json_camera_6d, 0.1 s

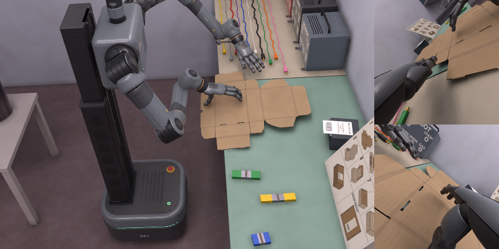R 171 -108 2063, 33 68 65, 94 -23 -24, 96, tips 16 -37 107, 32 130 106, 6 131 107, -20 130 104. L 304 -287 2236, 28 79 55, -43 -41 80, 28, tips 59 -103 74, 33 -143 96, 6 -153 101, -22 -144 97. Base. Camera 2181, -7 -72 -69
{"right": {"position": [0.171, -0.108, 2.063], "rotation": [0.011, -0.695, 0.719, 0.942, -0.233, -0.240], "gripper": 0.096, "thumb": [0.016, -0.037, 0.107], "index": [0.032, 0.130, 0.106], "middle": [0.006, 0.131, 0.107], "ring": [-0.020, 0.130, 0.104]}, "left": {"position": [0.304, -0.287, 2.236], "rotation": [-0.857, 0.462, -0.229, -0.434, -0.406, 0.804], "gripper": 0.028, "thumb": [0.059, -0.103, 0.074], "index": [0.033, -0.143, 0.096], "middle": [0.006, -0.153, 0.101], "ring": [-0.022, -0.144, 0.097]}, "base": [0.000, 0.000, 0.000]}

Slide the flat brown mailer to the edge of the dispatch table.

{"right": {"position": [0.170, -0.108, 2.062], "rotation": [0.012, -0.695, 0.719, 0.903, -0.302, -0.306], "gripper": 0.096, "thumb": [0.017, -0.037, 0.106], "index": [0.032, 0.130, 0.106], "middle": [0.006, 0.131, 0.108], "ring": [-0.021, 0.130, 0.104]}, "left": {"position": [0.329, -0.274, 2.239], "rotation": [-0.897, 0.427, -0.112, -0.303, -0.411, 0.860], "gripper": 0.028, "thumb": [0.059, -0.103, 0.074], "index": [0.034, -0.143, 0.096], "middle": [0.006, -0.152, 0.102], "ring": [-0.022, -0.144, 0.097]}, "base": [0.000, 0.000, 0.000]}
